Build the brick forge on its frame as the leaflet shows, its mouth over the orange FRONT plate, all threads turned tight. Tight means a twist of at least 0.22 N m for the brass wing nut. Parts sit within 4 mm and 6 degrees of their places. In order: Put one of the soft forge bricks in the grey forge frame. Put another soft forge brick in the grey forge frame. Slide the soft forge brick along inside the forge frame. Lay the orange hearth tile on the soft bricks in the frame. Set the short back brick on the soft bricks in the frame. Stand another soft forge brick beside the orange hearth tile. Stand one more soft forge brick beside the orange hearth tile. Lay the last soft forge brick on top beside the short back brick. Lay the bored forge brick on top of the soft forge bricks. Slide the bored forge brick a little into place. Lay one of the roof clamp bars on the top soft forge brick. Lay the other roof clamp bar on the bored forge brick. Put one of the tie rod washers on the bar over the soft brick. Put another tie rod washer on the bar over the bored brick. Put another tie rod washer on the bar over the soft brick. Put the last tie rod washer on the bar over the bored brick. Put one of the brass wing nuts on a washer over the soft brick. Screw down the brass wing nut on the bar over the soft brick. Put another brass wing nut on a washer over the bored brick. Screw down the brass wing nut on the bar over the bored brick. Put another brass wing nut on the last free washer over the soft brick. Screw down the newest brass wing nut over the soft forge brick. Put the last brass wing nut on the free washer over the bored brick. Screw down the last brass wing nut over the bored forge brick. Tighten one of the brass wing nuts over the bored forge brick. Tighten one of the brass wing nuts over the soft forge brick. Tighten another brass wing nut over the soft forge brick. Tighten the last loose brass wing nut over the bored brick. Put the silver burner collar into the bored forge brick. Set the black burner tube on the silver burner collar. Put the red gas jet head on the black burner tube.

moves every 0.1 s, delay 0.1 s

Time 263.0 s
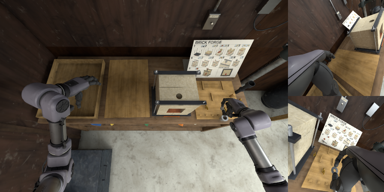C568 R614679300490599501525502597008t515529609i522560610m505545564r488543557l472539552e615626194 L431643309500600500449500414096t515525617i527382616m505381617r483381614l458387595e413645226 E500568

R476478507500481501500
R476478508500481501500
R475478508500481500500
R476478507500481500500
R475478507500481501500
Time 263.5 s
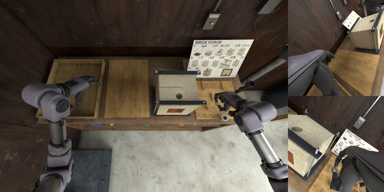C568 R601667304490599497489502599008t515529609i522560610m505545564r488543557l472539552e618623199 L431643309500600500449500414096t515525617i527382616m505381617r483381614l458387595e413645226 E500568

R476478507500481501500
R475478507499481500500
R477481507499483500500
R482491506500486501500
R489503503500491501500
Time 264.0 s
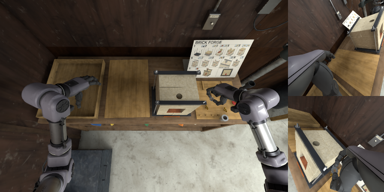C568 R588656308492599494456502590008t515529609i522560610m505545564r488543557l472539552e615626210 L431643309499600500449500414096t515525617i527382616m505381617r483381614l458387595e413645226 E500568

R494507501500496500500
R497506501
hold
hold
hold
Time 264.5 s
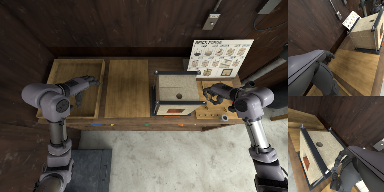C568 R586659308492599493451502587008t515529609i522560610m505545564r488543557l472539552e611630213 L431643309500600500449500414096t515525617i527382616m505381617r483381614l458387595e413645226 E500568

R495502496
R491504493
R492505494
R497504498
hold
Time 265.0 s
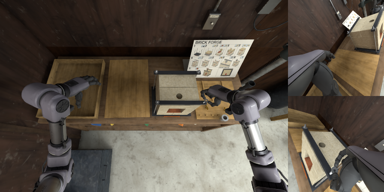C568 R583660306492599493451502587008t515529609i522560610m505545564r488543557l472539552e609632211 L431643309500600500449500414096t515525617i527382616m505381617r483381614l458387595e413645226 E500568

hold
hold
R500501500
R499502500
R499502500
R500502500
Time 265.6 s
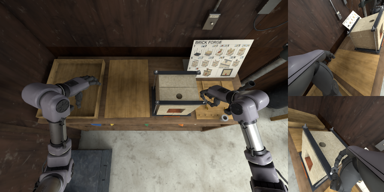C568 R583661306492599493451502587008t515529609i522560610m505545564r488543557l472539552e608633211 L431643309500600500449500414096t515525617i527382616m505381617r483381614l458387595e413645226 E500568

R501502500
R500502500
R500502500
R500502500
R500502500
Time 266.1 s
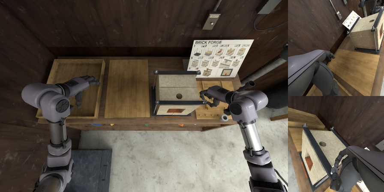C568 R583663306492599493451502587008t515529609i522560610m505545564r488543557l472539552e607633211 L431643309500600500449500414096t515525617i527382616m505381617r483381614l458387595e413645226 E500568

R500503500
R500504500
R500504500t501506498i500496499
R500505500
R500506500
